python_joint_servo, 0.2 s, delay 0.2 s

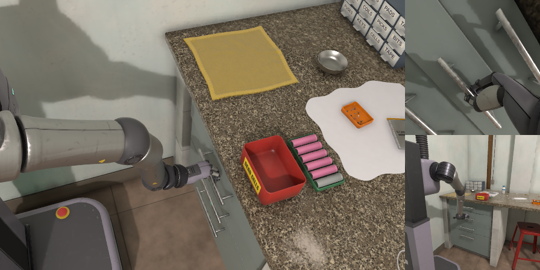R joints 64 -10 8 55 11 61 -14, 543 -30 553, 50 0 -87, 87 0 50, 0, tips 14 37 102, 18 48 106, 4 46 105, -11 50 103. Torso joints 714. Camera 269 -526 1524, 25 53 -81, 94 -34 7
arm.servo_j([1.111, -0.178, 0.131, 0.965, 0.189, 1.060, -0.238])
arm.gripper.move(0.000)
arm.move_thumb(0.014, 0.037, 0.102)
arm.move_index(0.018, 0.048, 0.106)
arm.move_middle(0.004, 0.046, 0.105)
arm.move_ring(-0.011, 0.050, 0.103)
torso.move(0.714)

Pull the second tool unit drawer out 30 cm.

arm.servo_j([1.162, -0.197, 0.149, 1.355, 0.200, 1.370, -0.193])
arm.move_thumb(0.017, 0.065, 0.084)
arm.move_index(0.016, 0.023, 0.093)
arm.move_middle(0.004, 0.034, 0.099)
arm.move_ring(-0.010, 0.043, 0.100)
